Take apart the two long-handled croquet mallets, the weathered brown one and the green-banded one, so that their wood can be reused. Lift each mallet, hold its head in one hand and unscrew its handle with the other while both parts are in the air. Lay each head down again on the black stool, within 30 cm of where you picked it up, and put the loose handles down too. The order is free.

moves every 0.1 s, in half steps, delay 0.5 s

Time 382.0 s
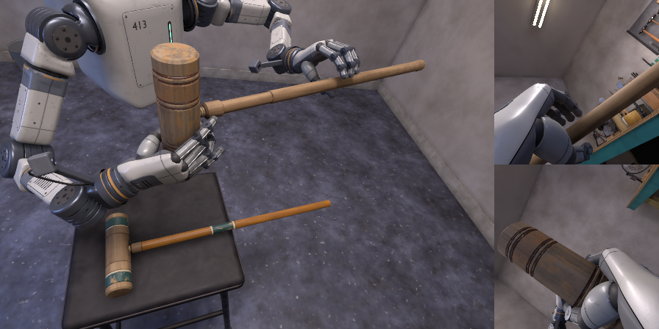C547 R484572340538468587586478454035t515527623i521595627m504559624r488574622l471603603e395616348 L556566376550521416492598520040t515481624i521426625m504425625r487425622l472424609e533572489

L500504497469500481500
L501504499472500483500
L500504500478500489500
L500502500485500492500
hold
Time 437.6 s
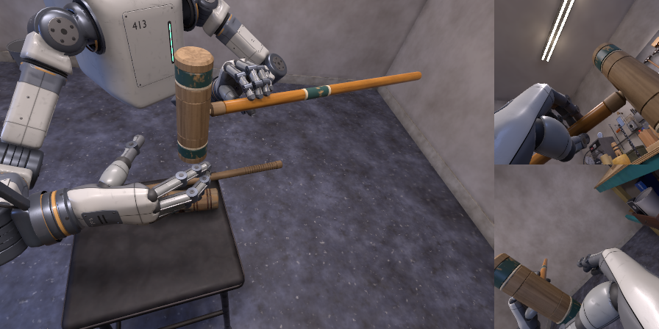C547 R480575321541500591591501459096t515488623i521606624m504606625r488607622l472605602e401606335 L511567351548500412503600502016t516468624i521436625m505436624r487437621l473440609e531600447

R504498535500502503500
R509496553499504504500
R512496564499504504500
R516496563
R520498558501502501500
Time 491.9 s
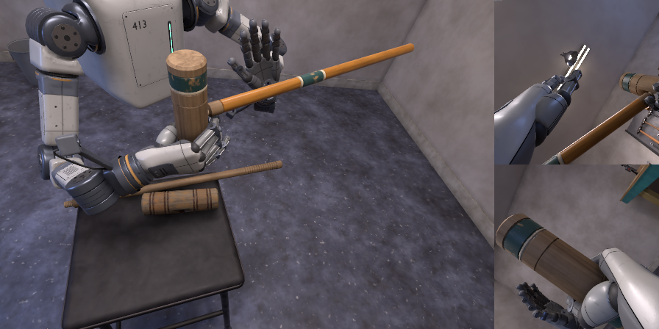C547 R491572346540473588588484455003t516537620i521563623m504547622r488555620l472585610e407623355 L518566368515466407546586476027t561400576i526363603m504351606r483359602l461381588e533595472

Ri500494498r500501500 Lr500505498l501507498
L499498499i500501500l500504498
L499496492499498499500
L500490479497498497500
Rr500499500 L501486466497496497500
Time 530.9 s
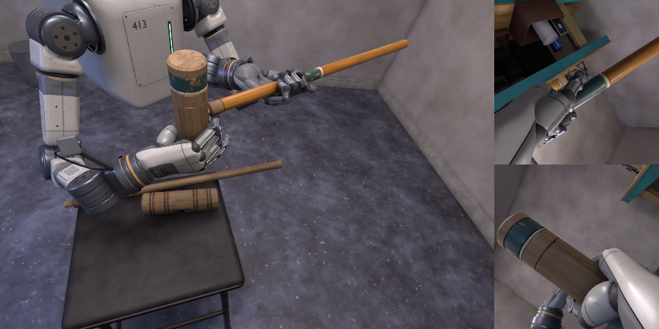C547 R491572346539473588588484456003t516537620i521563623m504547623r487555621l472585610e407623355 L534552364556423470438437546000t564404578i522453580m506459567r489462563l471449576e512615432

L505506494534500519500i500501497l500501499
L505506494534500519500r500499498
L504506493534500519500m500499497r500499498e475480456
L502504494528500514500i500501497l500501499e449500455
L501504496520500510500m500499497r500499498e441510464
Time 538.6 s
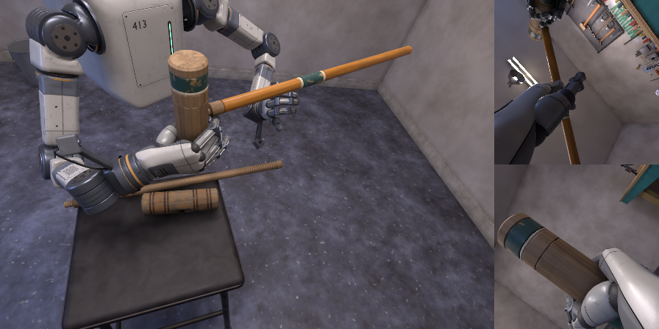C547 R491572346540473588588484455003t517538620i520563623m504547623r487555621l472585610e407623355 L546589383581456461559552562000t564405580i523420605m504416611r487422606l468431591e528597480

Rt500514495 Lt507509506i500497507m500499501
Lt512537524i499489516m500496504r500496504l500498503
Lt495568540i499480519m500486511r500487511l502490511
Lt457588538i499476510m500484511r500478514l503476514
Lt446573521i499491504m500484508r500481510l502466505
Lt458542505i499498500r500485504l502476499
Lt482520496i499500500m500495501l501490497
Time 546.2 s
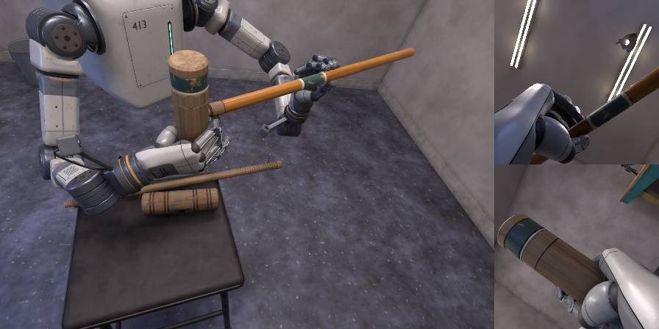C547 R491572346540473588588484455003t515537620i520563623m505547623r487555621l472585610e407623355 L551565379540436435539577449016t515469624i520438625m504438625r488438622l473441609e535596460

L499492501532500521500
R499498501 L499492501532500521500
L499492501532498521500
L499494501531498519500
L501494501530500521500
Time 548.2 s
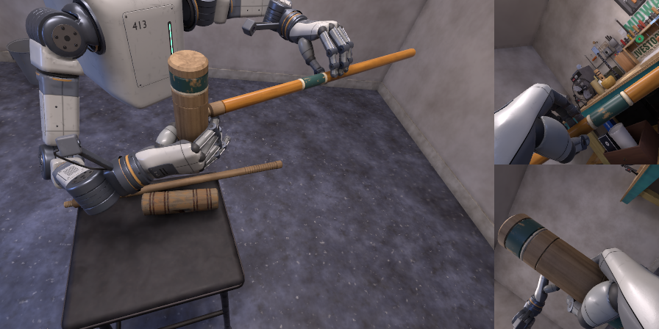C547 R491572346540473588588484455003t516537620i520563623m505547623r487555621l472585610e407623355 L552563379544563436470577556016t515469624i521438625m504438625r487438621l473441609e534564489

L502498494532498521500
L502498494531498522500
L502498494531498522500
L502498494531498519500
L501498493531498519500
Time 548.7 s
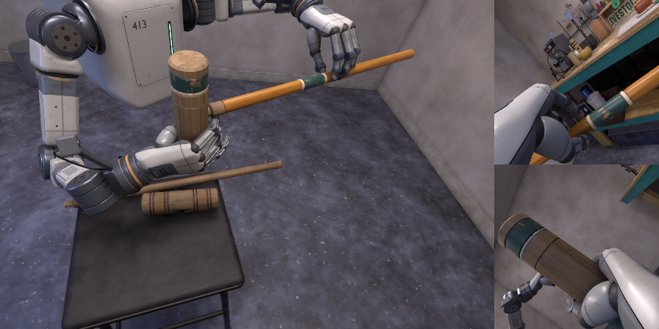C547 R491572346540473588588484455003t516537620i520563623m505547623r487555621l472585610e407623355 L552563378530587460457550575016t515469624i521438625m504438625r487438621l473441609e538557479

L502500494532498521500
L502502494532498521500
L504502493531498519500
L504502493531498519500
L504504493532498521500
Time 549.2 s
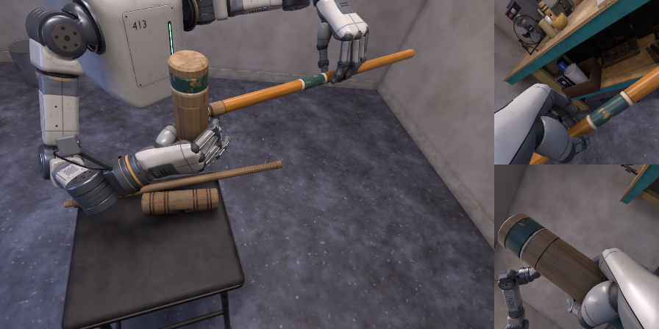C547 R491572346540473588588484455003t516537620i520562623m505547623r487555621l472585610e407623355 L553563378511599488449516585016t515469624i521438625m504438625r487438621l473441609e541550465

L504504493532498521500
L504504493532498518500
L505504494531498517500
L504504496528498517500
L503504497521498513500
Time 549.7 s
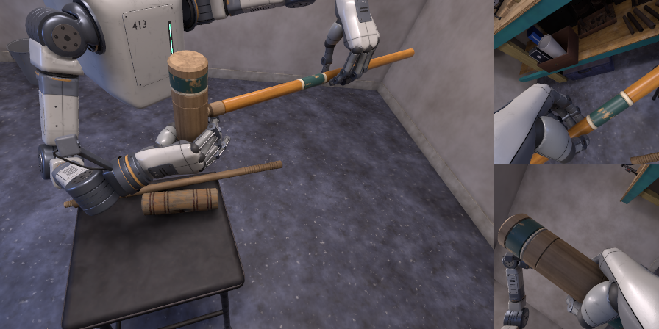C547 R491572346540473588588484455003t516537620i520562623m505547623r487555621l472585610e407623355 L553563378492598517449481584016t515469624i521438625m504438625r487438621l473441609e540543449

L503504497513498506500
L501502499
L501502499503500500500
hold
hold
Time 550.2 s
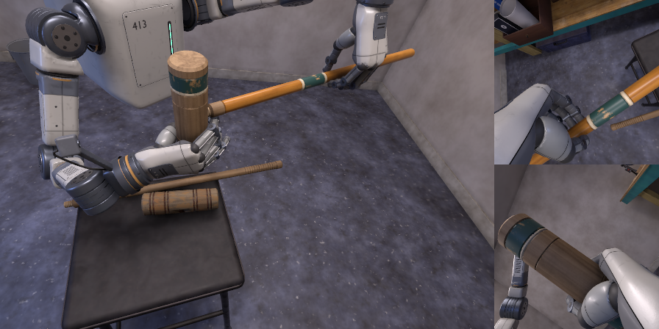C547 R491572346540473588588484455003t516537620i520562623m505547623r487555621l472585610e407623355 L553563377474586544455449573016t515469624i521438625m504438625r487438621l473441609e533538429

L500502500496498496500t502477492i499512496m501507498r501504499
L499500501490498494500t501492498i500504499m500502499r500501500
L497498503482498487500t500501500i500499500m500499500r500499500l500499500e527504556
L496498504475500483500t500503500i500497500m500497500r500497500l500496500
L495498506469500481500t500504500i500495500m500495500r500496500l500494500
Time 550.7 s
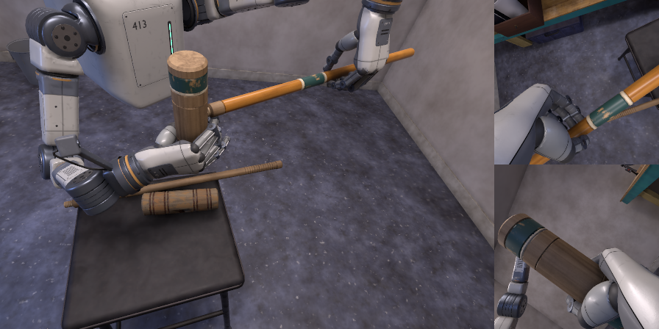C547 R491572346540473588588484455003t516537620i520562623m505547623r487555621l472585610e407623355 L553563377471582550457443570016t515469624i521438625m504438625r487438621l473441609e530537424

L498500506468500479500t501511500i500487500m500488500r500490500l500484500
L498498506468500479500i500491500m500491500r500490500l499487500
L498498506466500481500t500506500l500490500
L496500507466502481500
L496500507469502481500t500499500
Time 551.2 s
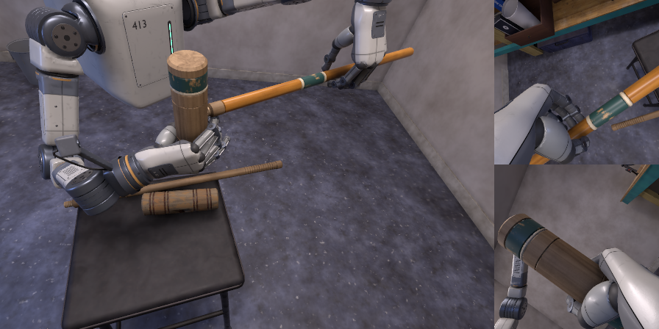C547 R491572346540473588588483455003t516537620i520563623m505547623r487555621l472585610e407623355 L552563377478589539453455576021t515472624i521436625m504436626r487437621l472440609e535538434

L496500507469500481500t500499500e502518564
L498500506469500481500
L498500506468500479500
L496502504468502479500
L496504507469502481500
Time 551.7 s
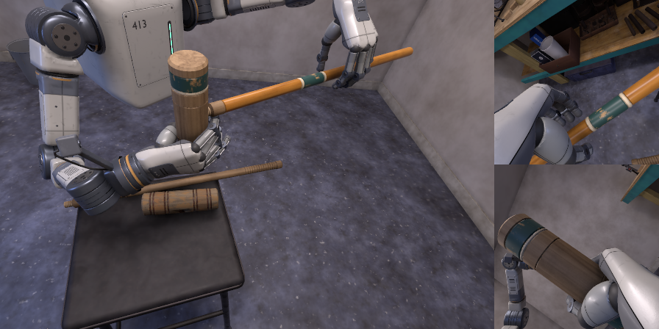C547 R491572346540473588588483455003t516537620i520563623m505547623r487555621l472585610e407623355 L552563378497599510448490585041t515482624i521425625m504426626r487426622l472424610e541544453

L496504507469502481500
L498504506468500479500
L496502504468500482500
L496504504468502482500
L499504504468502479500
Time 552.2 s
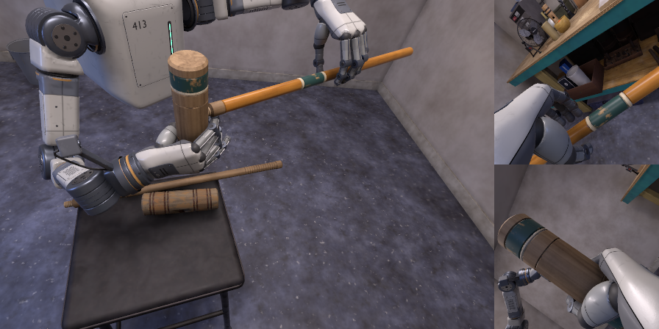C547 R491572346540473588588483455003t516537620i520563623m505547623r487555621l472585610e407623355 L552563378517597480450526583040t515481624i521425625m504426626r487425622l472423610e541551470

L499504504468500479500
L499504504469500481500
L499504504468500479500
L500506506468500479500
L499506504468502479500
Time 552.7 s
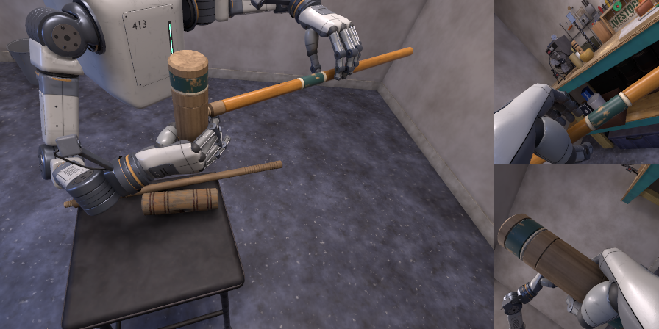C547 R491572346540473588588483455003t516537620i520563623m505547623r487555621l472585610e407623355 L552563379533582453459558571040t515481624i521425625m504426626r487425622l472423610e537559483

L499504501468502479500
Ri501495499m499498499 L500504503468500479500
L500504503468500479500
L499504501466500478500e506524487
Rm500501500 L499504501466500478500
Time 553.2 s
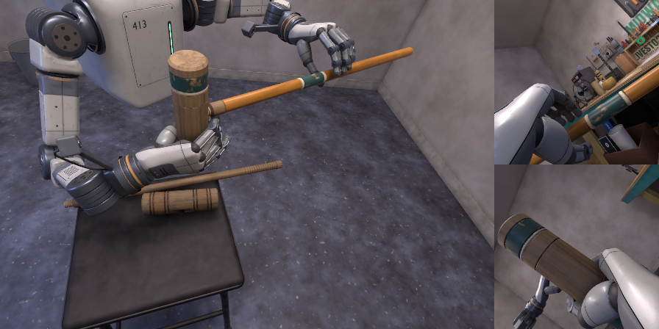C547 R491572346540473588588483455003t516537620i520563623m505547623r487555621l472585610e407623355 L552564379546556432473582550040t515481624i521425625m504426626r487425622l472423610e533566491

L499502501467502476500
L500506500469502478500
L500506500468500479500
L500504500468500479500
L500504500468502479500
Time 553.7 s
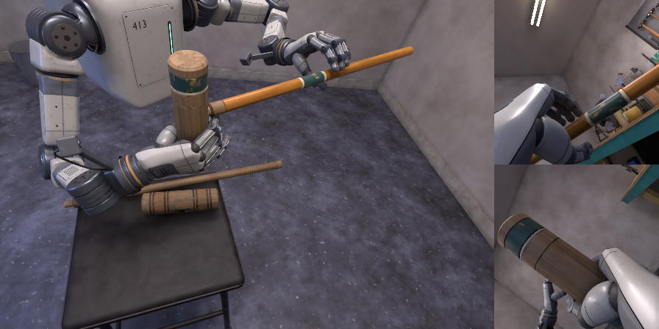C547 R491572346540473588588483455002t516537620i520562623m504546622r487555621l472585610e407623355 L552565379554524419491597523040t515481624i521425625m504426626r487425622l472423610e532572491

L500506497468502479500
L500506497468500479500
L501506499468500479500
L501506499470500479500
L503506497470500479500
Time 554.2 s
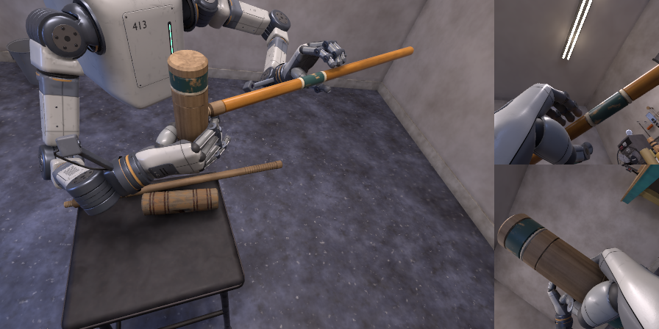C547 R491572346540473588588483455003t516537620i520563623m504548622r487555621l472585610e407623355 L552565379554488417511599493040t515481624i521425625m504426626r487425622l472423610e534582483

L503504497468500479500
L501504496468502479500
L501504496469502481500
L503502497472500483500
L503502497479500487500
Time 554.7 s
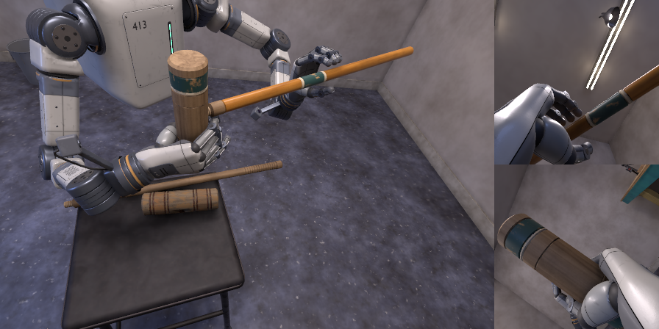C547 R491572346540473588588483455003t516537620i520563623m504548622r487555621l472585610e407623355 L552565379547454425529589464040t515481624i521425625m504426626r487425622l472423610e535592471

L501502499487500491500
hold
hold
hold
Rt499514495 L500498500t500495500i500505500m500506500r500505500l500504500
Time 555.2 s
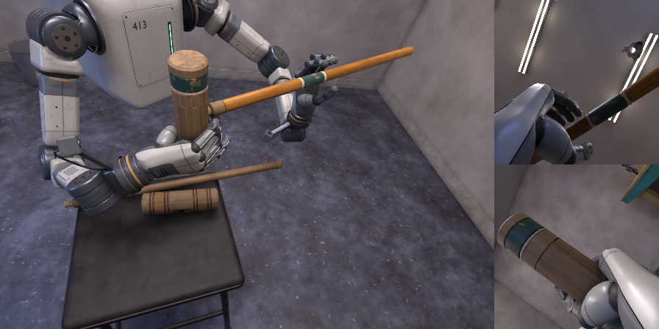C547 R491572346540473588588484455003t516537620i520563623m504548622r487555621l472585610e407623355 L552565379535427441544568441040t515481624i521425625m504426626r487425622l472423610e534598454

hold
L500498500t500495500m500506500r500505500
L500498500t500496500i500505500m500506500r500505500l500504500
Lt500496500m500506500r500505500l500504500
Lt499496500i500505500m500506500r500505500l500505500
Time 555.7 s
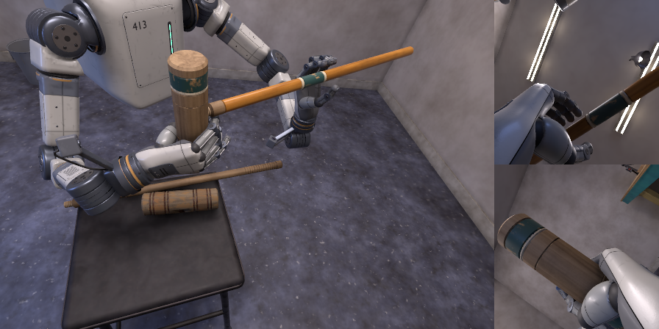C547 R491572346540473588588483455003t516537620i520563623m504548622r487555621l472585610e407623355 L552566379532422446546563437040t515481624i521426625m504426626r487425622l472424610e533599449

Lt499495500i500505500m500506499r500505500l500506500
Lt500495500i500505500m500500499r500505500l500506500
Lt500501500i500505500r500505500l501506500
Lt500497499i500501499m500502499r500501500l501506500
Lt501492498i500503499m500504500r500502499
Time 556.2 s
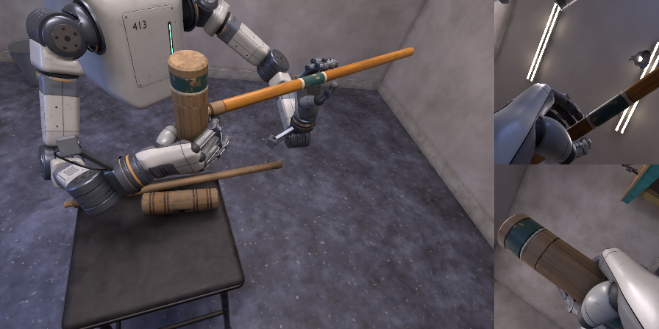C547 R491572346540473588588484455003t516537620i520563623m504548622r487555621l472585610e407623355 L552565379532422446546563437024t516473624i521434625m504436626r487434622l472430610e533598450

Lt501486496i500504498m500505499
hold
Li500505498
Lt501485496i499507498m500505498r501502499
Lt502476492i499512497m500508497r501503499
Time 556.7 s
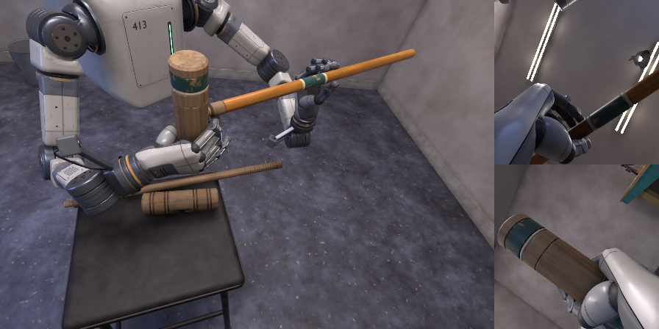C547 R491572346540473588588484455003t516537620i520563623m504548622r487555621l472585610e407623355 L552565379532422446546563437020t515473625i521437625m504437625r487439622l473440610e533598450

Lt503469488i499515495m500510496r501504499
L499498501503500503500
L500498503509500508500i499516495m501511496l500501500
L500498503518500513500
L499496504525500517500
L498496506529500518500
L499496504531500519500e507472562
L500494503532500521500
L499494504532500521500
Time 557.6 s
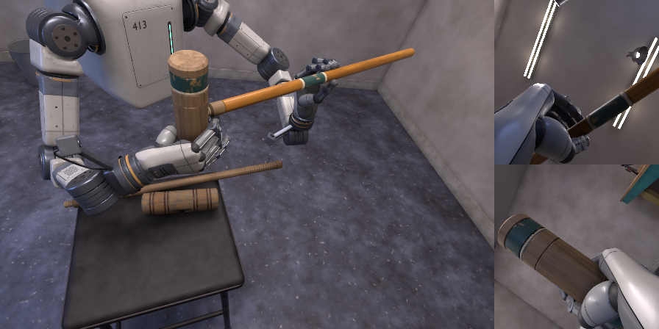C547 R491572346540473588588484455003t516537620i520563623m504548622r487555621l472585610e407623355 L552565379535426442544567441016t515470624i521438625m504438626r488438622l473441610e533598452

L499494504531498519500
L500494503531498519500
L500494503531500522500
L500492503531500522500
L500492500532500521500
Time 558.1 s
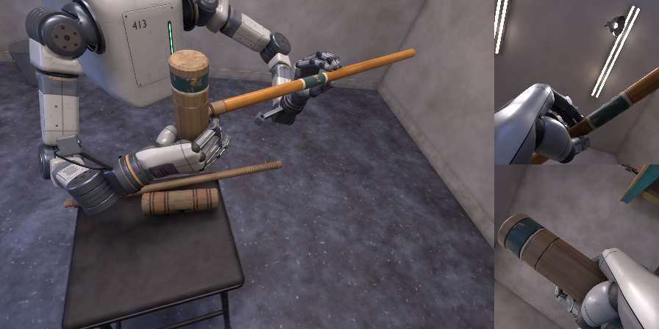C547 R491572346540473588588484455003t516537620i520562623m504548622r487555621l472585610e407623355 L552565379547453425530588463016t515470624i520439626m504439626r488439622l473442610e535592468

L500494500531500519500
L501494501531500519500
L501494501532498521500
L501492501531498522500
L500492500531498522500
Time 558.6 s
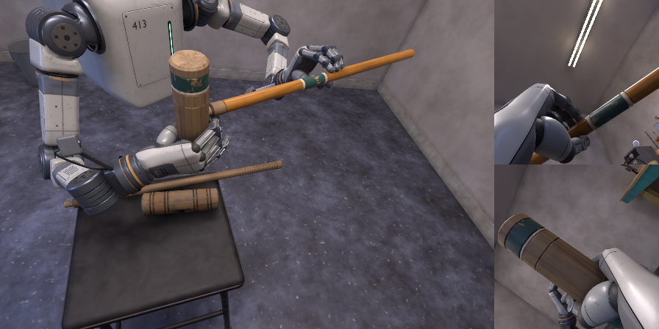C547 R491572346540473588588484455003t516537620i520562623m504548622r487555621l472585610e407623355 L552564379554487417512599492016t515470624i520439626m504439626r488439622l473442610e534584482

L501494499531500522500
L501494499532500521500
L501494499532498521500
L503496497531498522500
L503498497531500522500
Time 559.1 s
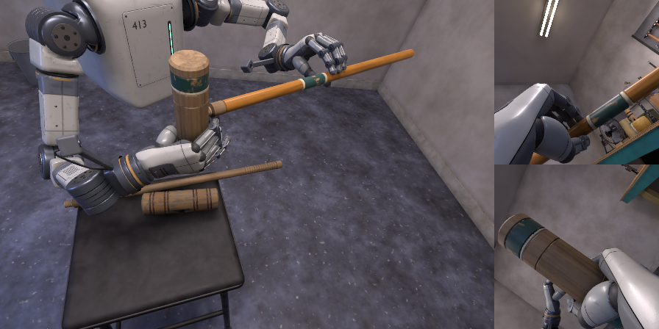C547 R491572346540473588588484455003t516537620i520562623m504548622r487555621l472585610e407623355 L552564379554522419493597521016t515470624i520439626m504439626r488439622l473442610e532574490

L503498497534500522500
L503496497534498522500
L503498497534498522500
Re501502501 L503498497532498521500e516470466
L503498497532500521500
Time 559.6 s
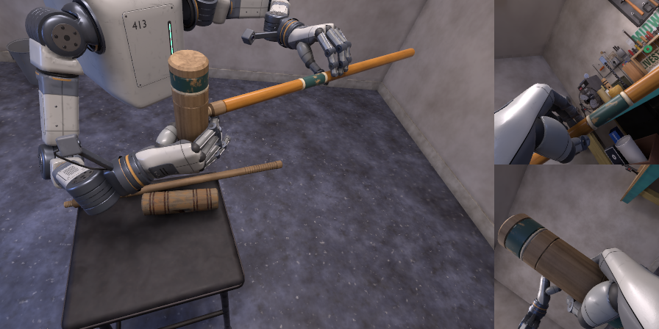C547 R491572346540473588588484455003t516537620i520562623m504548622r487555621l472585610e407623355 L552563379547554430475584548016t515470624i520439626m504439626r488439622l473442610e532567492

L501498496532500521500t502469487i500515494m500511495
L501498496531498522500
L501498496532498521500
L502498494532498521500
L504498496532498521500
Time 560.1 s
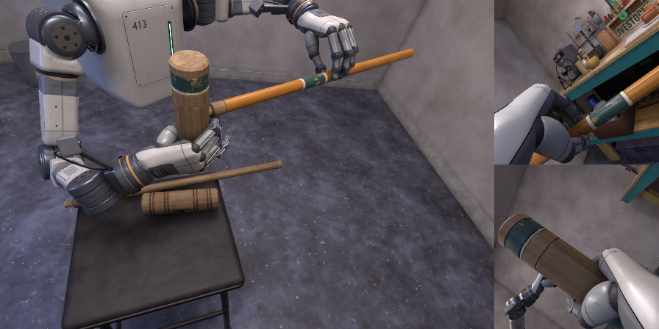C547 R491572346540473588588484455003t516537620i520562623m504548622r487555621l472585610e407623355 L553563379535580451460560570016t515470624i520439626m504439626r488439622l473442610e536560485

L504498496532498521500
L504498496532498521500
L502500494531498519500
L502500494531500519500
R500498500500502497500 L504500496531500519500
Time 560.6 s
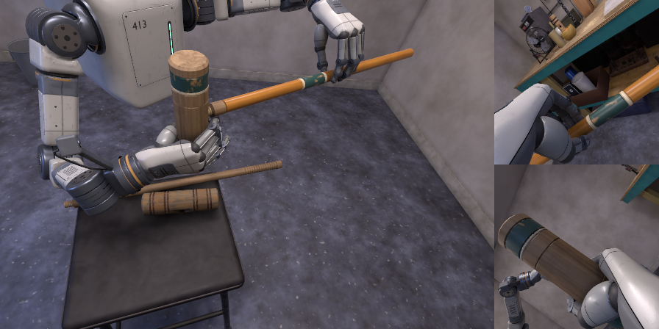C547 R491572346540473588588484455003t516537620i520562623m504548622r487555621l472585610e407623355 L553563378517596479451527583016t515470624i521439625m504439625r488439622l473442610e540553472

L504500496532498521500
L504502496532498521500
L505502494531498519500t501470488m501511495r500503499
L505502494531498519500
L504502496529498518500
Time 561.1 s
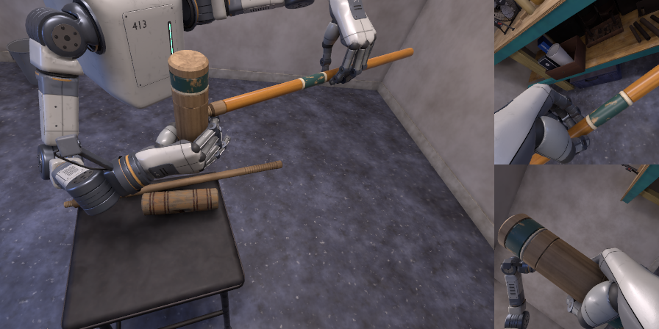C547 R491572346540473588588484455003t516537620i520562623m504548622r487555621l472585610e407623355 L553563378498600508448492585016t515470624i521439625m504439625r488439622l473442610e541546456

L504502496528498517500
Rt498514495i501497500 L504502498522498511500
L503500500515498508500
L501500501
hold
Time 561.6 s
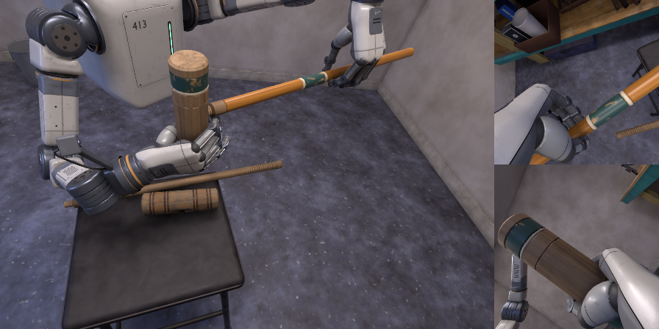C547 R491572346540473588588484455003t516537620i520562623m504548622r487555621l472585610e407623355 L553564378479590537453457577016t515470624i521439625m504439625r488439621l473442610e537540438

hold
L500500500496500496500t500484495i500507497m500506497r500502500
L497498500490500494500t499500500i500501500m500501500r500501500
L496496502481500488500t500502500i500498500m500498500r500498500l500498500e524502554
L495494503474500485500t500504500i500496500m500496500r500496500l500495500
